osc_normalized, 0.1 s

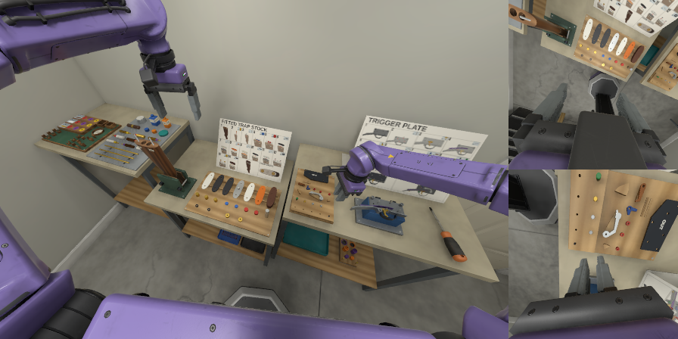R 497 -283 969, 0 -1 -100, 99 12 0, 17. L 545 263 1257, 0 0 -100, 0 -100 0, 94. Base. Camera 127 7 1529, 64 6 -77, 9 -100 0

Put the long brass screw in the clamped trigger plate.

[0.014, 0.131, -0.047, 0.000, -0.005, 0.052, 0.64, 0.000, 0.000, 0.000, 0.000, 0.000, 0.000, -1.00, 0.000, 0.000, 0.000]
